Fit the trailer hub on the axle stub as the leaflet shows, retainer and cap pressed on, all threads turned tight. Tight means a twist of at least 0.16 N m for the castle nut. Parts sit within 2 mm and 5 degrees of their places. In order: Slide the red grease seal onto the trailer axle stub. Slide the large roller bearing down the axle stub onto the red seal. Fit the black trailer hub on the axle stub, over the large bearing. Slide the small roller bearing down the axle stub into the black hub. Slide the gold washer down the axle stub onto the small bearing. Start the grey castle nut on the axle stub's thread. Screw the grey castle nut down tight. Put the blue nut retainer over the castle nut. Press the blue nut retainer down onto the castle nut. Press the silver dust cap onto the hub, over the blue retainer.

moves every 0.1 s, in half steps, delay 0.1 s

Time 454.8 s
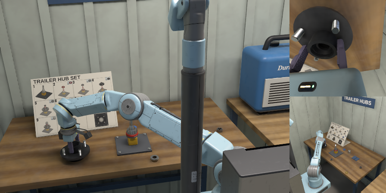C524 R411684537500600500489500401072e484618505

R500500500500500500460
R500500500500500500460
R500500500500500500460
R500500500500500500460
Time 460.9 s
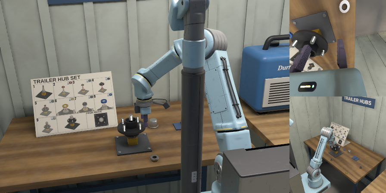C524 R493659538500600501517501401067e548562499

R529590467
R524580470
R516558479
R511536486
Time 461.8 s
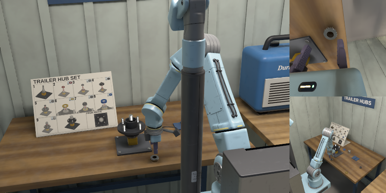C524 R501683529500600500516500401067e543566505

R498520500
R498534500
R500540500
R500536500
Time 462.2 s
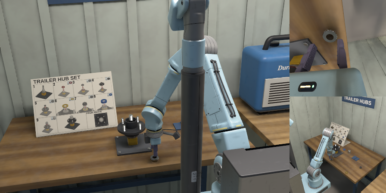C524 R501687529500600500516500401052e541569507

R500524500
R500512500
hold
hold
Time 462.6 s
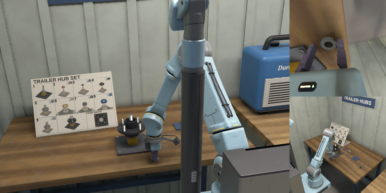C524 R501693529500600500516500401052e537572510

R500498500500500500460
R500500500500500500460
R500500500500500500460
R500500500500500500460
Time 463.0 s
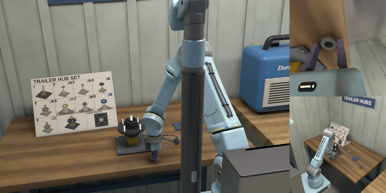C524 R501693529500600500516500401038e538572510

R500500500500500500490
R500500500500500500490
R500498500500500500490
R500488500
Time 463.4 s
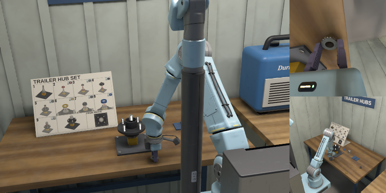C524 R501693529500600500516500401037e537572510

R500474502
R495454507
R487434516
R476422532
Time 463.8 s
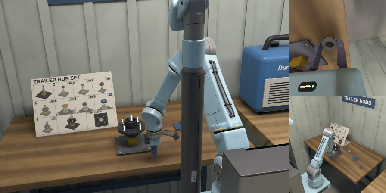C524 R500686530500600500516500401037e540569508

R467422545
R460422549
R460422551
R460422551
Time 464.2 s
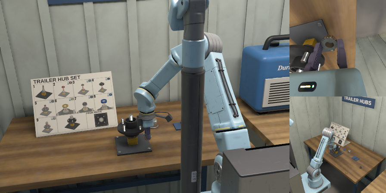C524 R493668539500600500516500401037e545565504

R459422553
R459426555
R457438557
R454468559
